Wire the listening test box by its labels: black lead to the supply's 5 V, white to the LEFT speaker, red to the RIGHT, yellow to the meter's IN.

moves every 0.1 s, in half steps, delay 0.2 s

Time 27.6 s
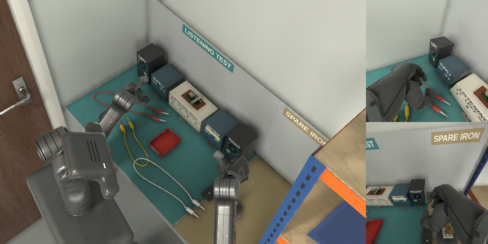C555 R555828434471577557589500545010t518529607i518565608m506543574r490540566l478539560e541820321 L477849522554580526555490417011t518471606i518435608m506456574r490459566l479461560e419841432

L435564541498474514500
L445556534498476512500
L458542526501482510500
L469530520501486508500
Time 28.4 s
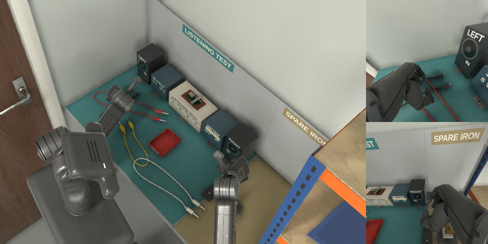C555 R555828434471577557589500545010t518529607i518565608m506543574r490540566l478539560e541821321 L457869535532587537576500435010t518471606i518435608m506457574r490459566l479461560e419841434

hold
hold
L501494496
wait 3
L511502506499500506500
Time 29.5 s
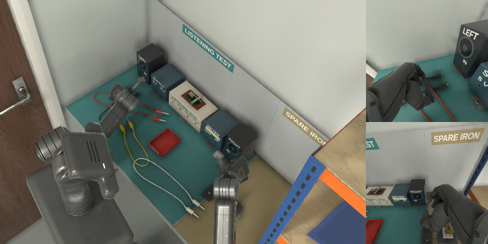C555 R555828434471577557589500545010t518529607i518565608m506543574r490540566l478539560e541821321 L459870537527589537576504435010t518471606i518435608m506457574r490459566l479461560e422840436

L525524520502500512500
L515522510
L510518503
L507510497500500500500
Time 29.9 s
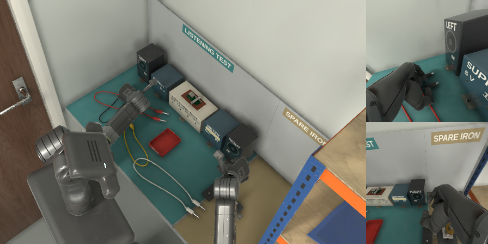C555 R556828434471577557589500545010t518529607i518565608m506543574r490540566l478539560e541821321 L466876542518591539575513435010t518471606i518435608m506457574r490459566l479461560e430838441

L507504491496502497500
L510502487488512488500
L510502487482522481500e467502501
L506502489486522484500
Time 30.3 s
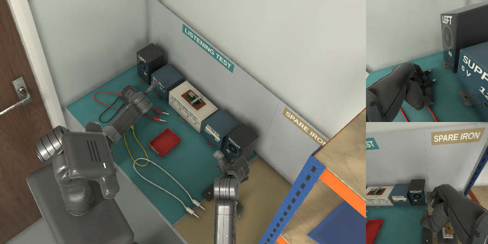C555 R555828434471577557589500545010t518529607i518565608m506543574r490540566l478539560e541821321 L468878542519591537574511434010t518471606i518435608m506457574r490459566l479461560e432837442

L505500491493514493500
hold
hold
Li500501500
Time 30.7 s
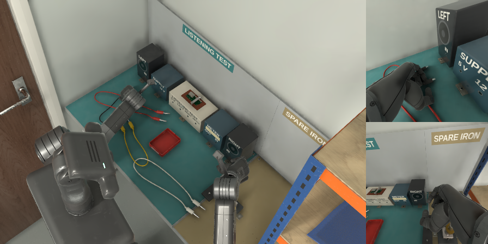C555 R555828434471577557589500545010t518529607i518565608m506543574r490540566l478539560e542821321 L469879540531591527566500425011t518471606i518434608m506457574r490459566l479461560e427838442

Lr500501500
hold
Lt499496500i500505500
hold
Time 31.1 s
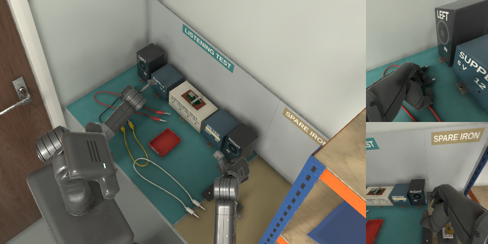C555 R555828434471577557589500545010t518529607i518565608m506543574r490540566l478539560e542821321 L469879540530592526566500425011t518471606i518434608m506457574r490460566l479461560e427838442

Lt500496500
Li500505500
L500500498i500505500r500499500
Lt500498500i501505500
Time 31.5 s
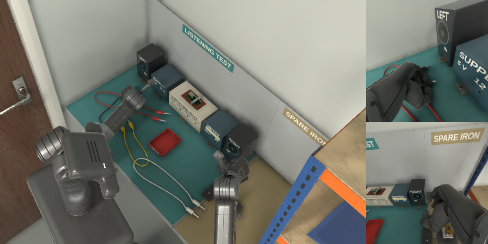C555 R555828434471577557589500545010t518529607i518565608m506543574r490540566l478539560e542821321 L469879540530592526566500425005t517467606i518438608m506457574r490460566l479461560e427838442

Lt500498500i501505500
Li500499500
L500502498t501493497i501508496m500500499r500500499l500500499
Lt502484491i503516490m500500497r500500497l500500497
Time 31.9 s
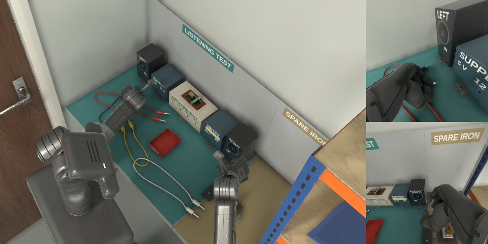C555 R555828434471577557589500545010t518529607i518565608m506543574r490540566l478539560e542821321 L469879540531591526566500425002t518466606i519442608m506457574r490460566l479461560e427838442

Lt503479486i505521485l501500497
L500500498i505520487m500500497r500500497
Lm500500497r500500497l501499498
Lt502479487m500500497l500500498
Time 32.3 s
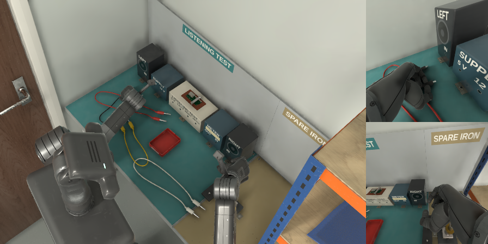C555 R555828434471577557589500545010t518529607i518565608m506543574r490540566l478539560e542821321 L469879540531592526566499425000t518464605i519444607m506457571r490460563l479461557e427838442

Lm500500497r500500497l500500498
Lm500500497r500500497l500500498
hold
Lt503479486i505521486m500500497r500499497l500499498
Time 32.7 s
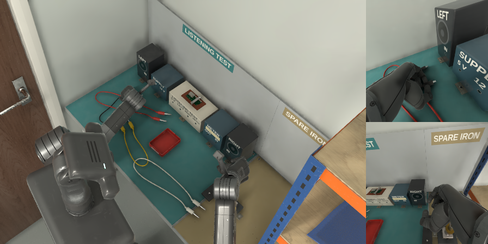C555 R555828434471577557589500545010t518529607i518565608m506543574r490540566l478539560e542821321 L469879540531592526566499425000t518464606i519444607m507457567r490460560l479460554e427838442

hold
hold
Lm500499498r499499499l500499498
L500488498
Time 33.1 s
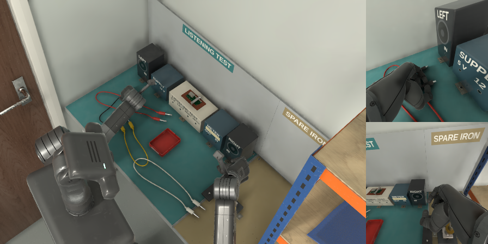C555 R555828434471577557589500545010t518529607i518565608m506543574r490540566l478539560e542821321 L469879540531592526566499425000t518464606i519444607m507456564r491459557l479459553e427838442

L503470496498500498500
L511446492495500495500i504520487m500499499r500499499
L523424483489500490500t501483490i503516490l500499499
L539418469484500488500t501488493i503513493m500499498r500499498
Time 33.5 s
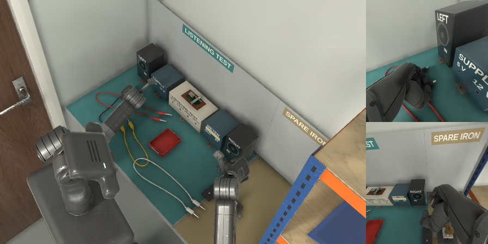C555 R555828434471577557589500545010t518529607i518565608m506543574r490540566l478539560e542821321 L470874539532592525566497425000t518464606i519444608m507455563r490458556l478458551e427837442

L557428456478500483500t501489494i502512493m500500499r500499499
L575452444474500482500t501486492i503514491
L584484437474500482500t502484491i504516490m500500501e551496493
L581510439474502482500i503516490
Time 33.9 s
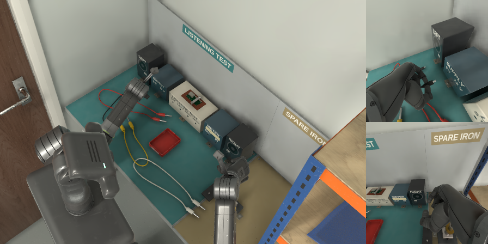C555 R555828434471577557589500545010t518529607i518565608m506543574r490540566l478539560e542821321 L479862533540590515565483426000t518464606i519444608m507455561r490457555l478458550e432837443

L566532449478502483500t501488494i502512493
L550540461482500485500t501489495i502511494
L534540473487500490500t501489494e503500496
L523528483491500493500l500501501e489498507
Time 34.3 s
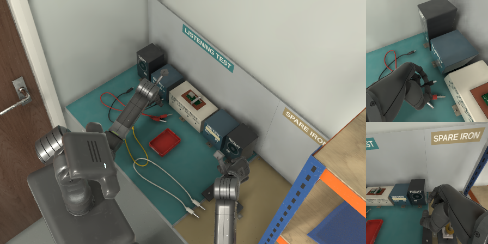C555 R556828434471577557589500545010t518529607i518565608m506543574r490540566l478539560e542821321 L495866521551586499562463431000t517464607i522444608m507454562r490457555l478457550e442836440

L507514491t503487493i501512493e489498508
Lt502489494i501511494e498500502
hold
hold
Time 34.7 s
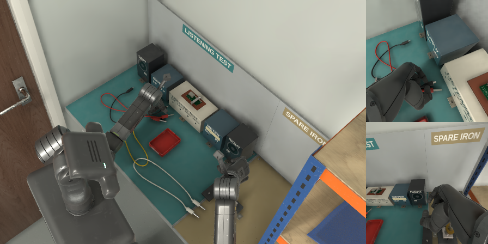C555 R555828434471577557589500545010t518529607i518565608m506543574r490540566l478539560e541821321 L498870518554584495560458432000t517464607i518444608m507454562r490457555l478458551e441836441

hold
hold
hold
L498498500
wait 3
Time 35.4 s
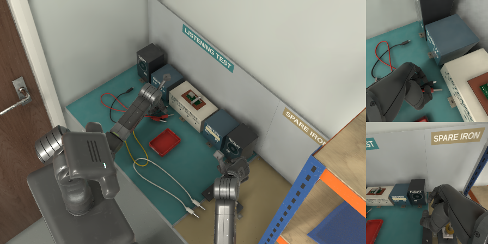C555 R556828434471577557589500545010t518529607i518565608m506543574r490540566l478539560e541821321 L498870518554584495560458432000t517464607i519444609m507454562r490457555l478458551e441836441

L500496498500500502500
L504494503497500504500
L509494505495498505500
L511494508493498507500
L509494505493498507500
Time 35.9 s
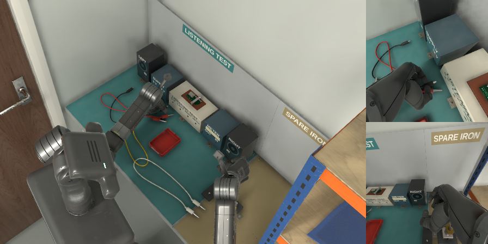C555 R556828434471577557589500545010t518529607i518565608m506543574r490540566l478539560e541821321 L498870519552585495561458433000t517464607i519444609m507454562r490457555l478458551e442836441

L509492507493498507500
L509494505493498507500
L509494507495498507500t502488494
L509494505495498507500
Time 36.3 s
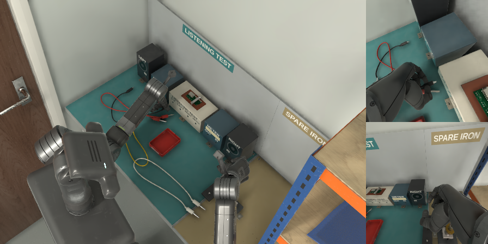C555 R556828434471577557589500545010t518529607i518565608m506543574r490540566l478539560e541821321 L500870521548587491564458436000t517464607i519444609m507454562r490457555l478458551e446833445

L509494505
L509496505
L507498505
L507496507500500500500
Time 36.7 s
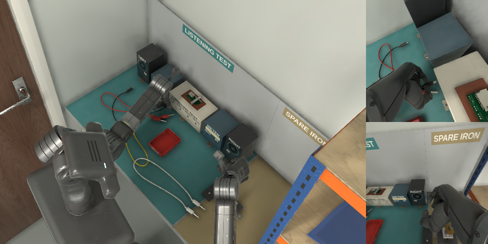C555 R556828434471577557589500545010t518529607i518565608m506543574r490540566l478539560e541821321 L502869522545589489566458438000t517464607i519444609m507454562r490457555l478458551e450829449

L507496505
L507496505
Lt503487493i502512493
Lt504485491i503514491
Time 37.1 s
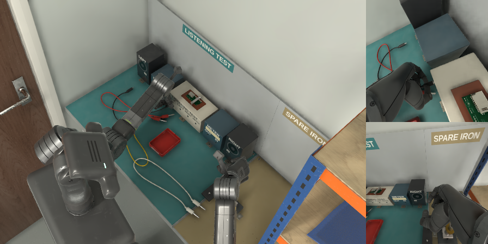C555 R555828434471577557589500545010t518529607i518565608m506543574r490540566l478539560e541821321 L503869524545589488566458438000t517464607i519444609m507454562r490457555l478458551e451828450

Lt504483489i502516489
L506494501t504481488i500518487
Lt505479486i503519486
Lt506477484i505521484
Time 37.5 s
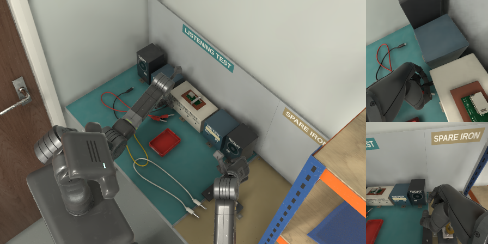C555 R555828434471577557589500545010t518529607i518565608m506543574r490540566l478539560e541821321 L503869524545589488566458438000t516464607i519444608m507454562r490457555l478458551e452827450

hold
L506496503i505521485
L513494510
L520492515
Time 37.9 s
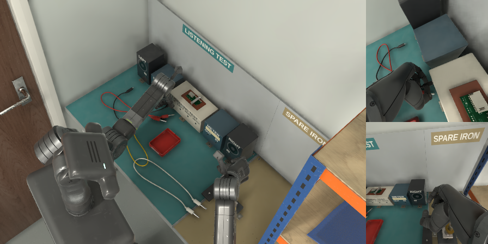C555 R555828433471577557589500545010t518529607i518565608m506543574r490540566l478539560e541821321 L504869524545589488566458438000t517464606i519444608m507454562r490457555l478458551e452827450

L526490518
L526490518
Lt505479485i505521484
hold
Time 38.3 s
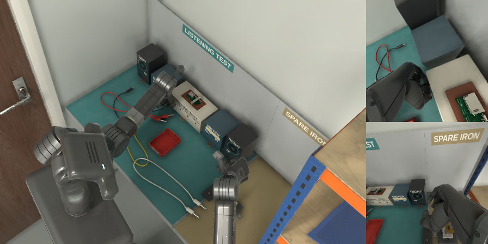C555 R555828433471577557589500545010t518529607i518565608m506543574r490540566l478539560e541821321 L505869525544589488567458439000t515463606i518444609m507454562r490457555l478458551e454825452

hold
L517490510
hold
hold
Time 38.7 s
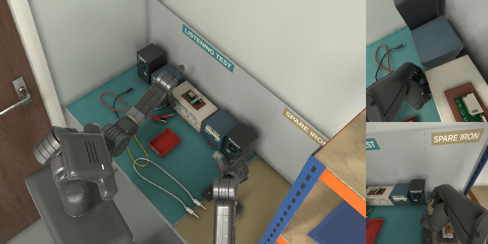C555 R555828433471577557589500545010t518529607i518565608m506543574r490540566l478539560e541821321 L506869525544589488567458439000t514463606i518444609m507454562r490457555l478458551e454825452

L511492506
L506494501
L501496496
L495498493
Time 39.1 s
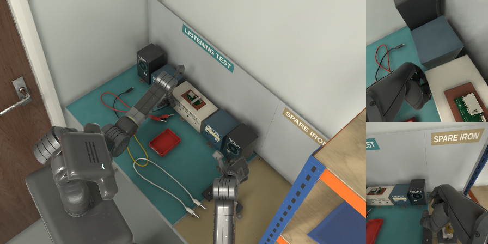C555 R555828433471577557589500545010t518529607i518565608m506543574r490540566l478539560e541821321 L506869525545589489567458438000t514463606i518444609m507454562r490457555l478458551e454825452

L495498493
hold
hold
hold
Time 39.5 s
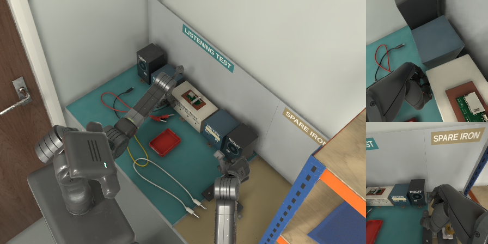C555 R556828434471577557589500545010t518529607i518565608m506543574r490540566l478539560e542821321 L505869525545589489566458438000t516463606i519444608m507454562r490457555l478458551e453826451

L501498496t503482489i504518488
Lt501493496i501508496
L500498498t500501500i500500501
Lt500501500i500499500
Lt500501500i500498500
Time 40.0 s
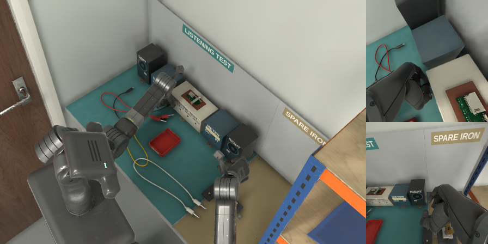C555 R556828434471577557589500545010t518529607i518565608m506543574r490540566l478539560e541821321 L505869525545589489566458438000t516464606i518444608m507454562r490457555l478458551e453826451

Lt501502500i500498499
Lt501505500i500494499m500500501r500501501l500500501
Lt501508500i499492499m500501505r500502504l501501504
Lt501505501m500501506r500503505l501501503
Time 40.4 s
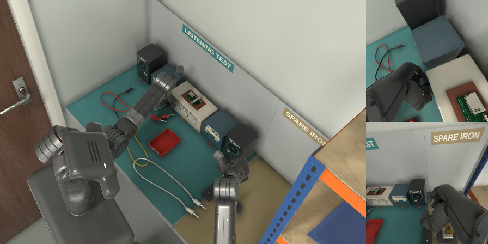C555 R556828434471577557589500545010t518529607i518565608m506543574r490540566l478539560e541821321 L505870525545589488566458438004t516466606i518441608m507454562r490457555l478458551e453826451

L499492496t500501500i499498500m500500506r500502506l501502505
L489476492502500500500t501499500m500500506l500500503
L473462490504500501500t500499500i500501500m500501505l500500503
L448460497510500503500m500501504r500500502l500500502
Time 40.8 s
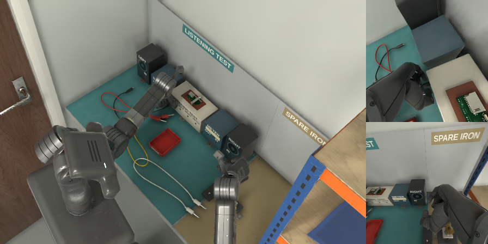C555 R556828434471577557589500545010t518529607i518565608m506543574r490540566l478539560e541821321 L505869524545589488566458438012t517472607i517434608m507455569r490460561l478460556e453826451

L424470507518500505500r500500502
L404488521523500505500m500500502r500500502
L396502532527502506500r500500502l501500501e411530487
L394510535529502506500r500500502e407526487
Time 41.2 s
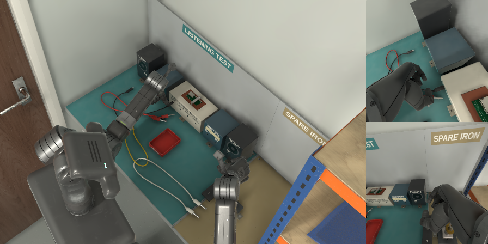C555 R556828434471577557589500545010t518529607i518565608m506543574r490540566l478539560e541821321 L494863525543590496567465435011t517471607i517435608m507456573r490460564l478460558e446830449

L392512537529502506500
L392512535529500506500l500501501
L396510534529500506500
L407508531527500506500
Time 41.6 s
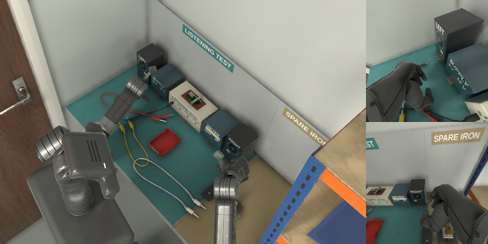C555 R555828434471577557589500545010t518529607i518565608m506543574r490540566l478539560e542821321 L470866534539591515568483428011t517471607i517435608m507456574r490460566l479460559e425836445

L417508527524500503500
L434506521520500503500
L452504513514500502500
L473500508508500503500
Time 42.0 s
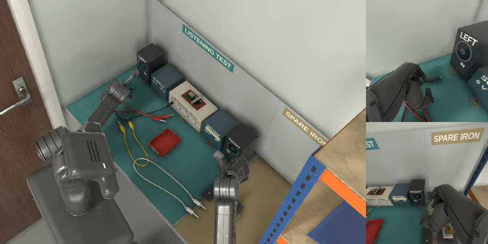C555 R555828434471577557589500545010t518529607i518565608m506543574r490540566l478539560e542821321 L455867540537589528568495427011t517471607i517435608m507456574r490460566l479461560e415837441

hold
hold
hold
hold
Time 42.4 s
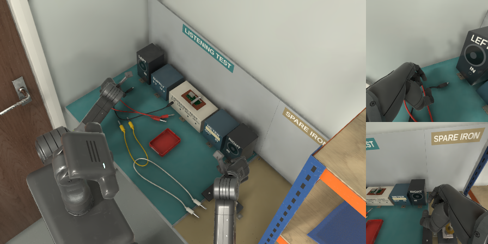C555 R555828434471577557589500545010t518529607i518565608m506543574r490540566l478539560e542821321 L450868542535588533568500426011t517471607i517435608m507456574r490460566l479461560e410837440

hold
L503500496
hold
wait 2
L507504507
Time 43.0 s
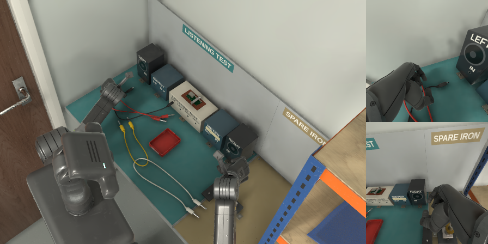C555 R555828434471577557589500545010t518529607i518565608m506543574r490540566l478539560e542821321 L451868542535588532568500426011t517471607i517435608m507456574r490460566l479461560e411838440

L516510514497500504500e513492520
L525516522495500505500
L529520526495500507500
L527524526495500505500
L525526522495500505500
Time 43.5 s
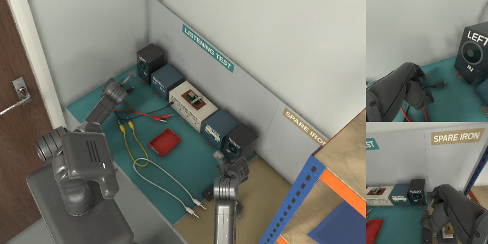C555 R555828434471577557589500545010t518529607i518565608m506543574r490540566l478539560e542821321 L453870544534589531568500426011t517471607i517435608m507456574r490460566l479461560e413836443

L516524514
L511520508
L505514505
L504510501500500502500
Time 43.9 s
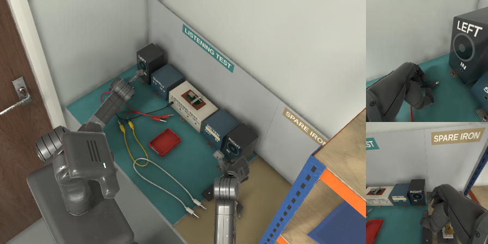C555 R556828434471577557589500545010t518529607i518565608m506543574r490540566l478539560e542821321 L458876549531591528568500426011t517471607i517435608m507456574r490460566l479461560e420834448

hold
hold
hold
Lt500495500i500505500
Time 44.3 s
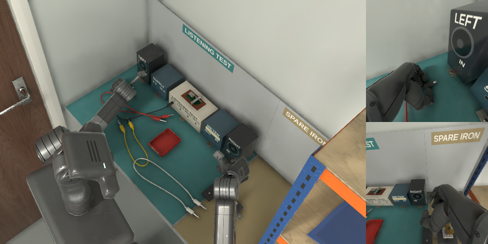C555 R555828434471577557589500545010t518529607i518565608m506543574r490540566l478539560e542821321 L459879550530591528568500426011t517471606i517435608m507456574r490460566l479461560e422834449

hold
Li500505500
Li501505500
Li501505500
Lt500498500i501505500
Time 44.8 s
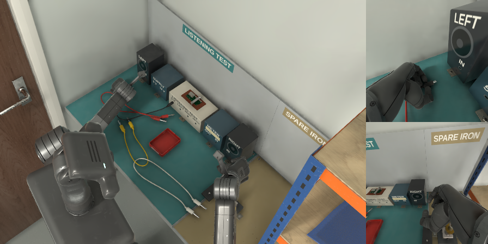C555 R556828434471577557589500545010t518529607i518565608m506543574r490540566l478539560e542821321 L459879550530591528568500426004t517467606i518439608m507456574r490460566l479461560e422834449

Lt500499498i500503498m500500499
L500500498t501490494i502510493m500500497r500500498l500499498
Lt502482489i503517488r500500497l501500497
L500500498t502487493i503512492m500500497l501499497
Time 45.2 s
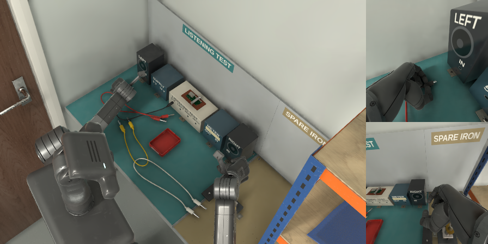C555 R555828434471577557589500545010t518529607i518565608m506543574r490540566l478539560e542821321 L459879550530591528568500426002t518466607i519443608m507456574r490460566l479461560e422834449

Lt501490496i501510495m500500497r500500497l501499497
Lt501491496i501509496m500500497r500500497
L500502498t501489495i502511494m500500497r500500497l500500498
Lt502487493i503513492m500500497r500500497l500500498
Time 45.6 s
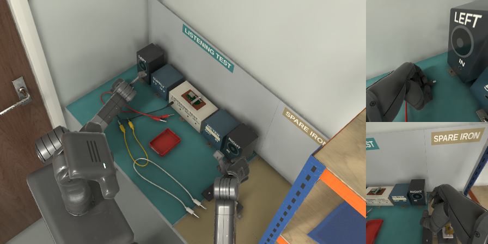C555 R555828434471577557589500545010t518529607i518565608m506543574r490540566l478539560e542821321 L459879550530591528568500426000t518465605i519444607m507456570r490460563l479460556e422834449

L500502498t502484492i503515491m500500497l500500498
Lt502482490i501517489m500500497r500499497l500499498
Lt503481488i504519487m500500497l500499498
Lt503480487i504519486
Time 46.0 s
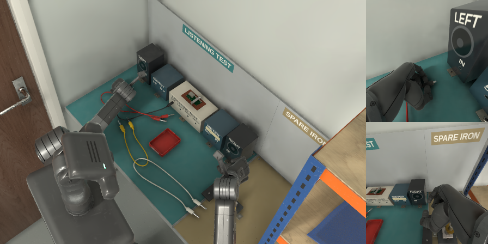C555 R555828434471577557589500545010t518529607i518565608m506543574r490540566l478539560e541821321 L459879550530591528568500426000t517465605i519444607m507456566r490460559l479460553e422834449

Lm500499498r499499499l500499498
hold
hold
L505480497496500497500r500499499
L511464492491500493500
